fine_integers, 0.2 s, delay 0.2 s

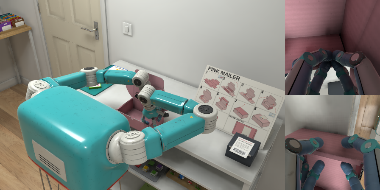R 418 -104 69, 31 3 -95, -71 67 -22, 41, tips 0 -27 123, 26 0 124, 0 27 123, -27 0 123. L 484 -82 73, 16 -41 -90, 71 68 -18, 6, tips 0 9 124, 8 0 123, 0 -11 124, -6 0 123. Base. Camera -483 -709 968, 66 50 -56, 61 -80 1
41777,-10405,6867,-11624,25856,-1493,4068,0,-2670,12311,2649,0,12355,0,2738,12270,-2707,0,12314,48398,-8180,7306,10485,25898,-4674,621,0,868,12358,827,0,12315,0,-1093,12441,-629,0,12315,0,0,0

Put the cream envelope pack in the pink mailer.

40026,-14450,13136,-16237,24027,-1357,3648,0,-2470,12261,2444,0,12257,0,2642,12279,-2462,0,12265,47686,-5023,8868,10485,25786,-794,1292,0,1267,12301,1180,0,12315,0,-1291,12334,-1269,0,12296,1,-1,0
